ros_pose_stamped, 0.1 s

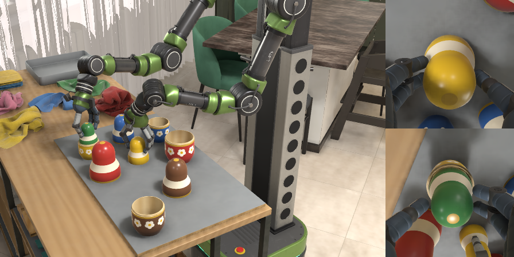R 726 -83 126, -2 -2 -100, -83 -56 3, 53, tips 0 -34 144, 12 36 147, -12 36 147. L 582 36 68, 0 0 -100, 64 -77 0, 53, tips 0 36 146, 12 -34 147, -12 -34 147. Base. Camera 1257 1468 977, -48 -74 -47, -84 54 0
right_pose: {position: {x: 0.7256, y: -0.0834, z: 0.1256}, orientation: {x: 0.882, y: -0.471, z: -0.005, w: 0.012}}
right_gripper: {position: 0.0531}
right_thumb: {thumb_x: 0.0000, thumb_y: -0.0344, thumb_z: 0.1442}
right_index: {index_x: 0.0115, index_y: 0.0358, index_z: 0.1467}
right_middle: {middle_x: -0.0115, middle_y: 0.0357, middle_z: 0.1466}
left_pose: {position: {x: 0.5823, y: 0.0359, z: 0.0684}, orientation: {x: 0.941, y: 0.338, z: 0.002, w: 0.000}}
left_gripper: {position: 0.0526}
left_thumb: {thumb_x: 0.0000, thumb_y: 0.0358, thumb_z: 0.1455}
left_index: {index_x: 0.0115, index_y: -0.0339, index_z: 0.1468}
left_middle: {middle_x: -0.0115, middle_y: -0.0340, middle_z: 0.1469}
base: {forward: 0.0000, left: 0.0000, turn_left: 0.000}

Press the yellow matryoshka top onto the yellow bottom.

right_pose: {position: {x: 0.7256, y: -0.0890, z: 0.1515}, orientation: {x: 0.881, y: -0.472, z: -0.005, w: 0.012}}
right_gripper: {position: 0.0576}
right_thumb: {thumb_x: 0.0000, thumb_y: -0.0376, thumb_z: 0.1448}
right_index: {index_x: 0.0115, index_y: 0.0370, index_z: 0.1467}
right_middle: {middle_x: -0.0115, middle_y: 0.0367, middle_z: 0.1466}
left_pose: {position: {x: 0.5831, y: 0.0352, z: 0.0782}, orientation: {x: 0.941, y: 0.338, z: 0.002, w: 0.000}}
left_gripper: {position: 0.0341}
left_thumb: {thumb_x: 0.0000, thumb_y: 0.0078, thumb_z: 0.1370}
left_index: {index_x: 0.0115, index_y: -0.0132, index_z: 0.1413}
left_middle: {middle_x: -0.0115, middle_y: -0.0134, middle_z: 0.1414}
base: {forward: 0.0000, left: 0.0001, turn_left: 0.000}
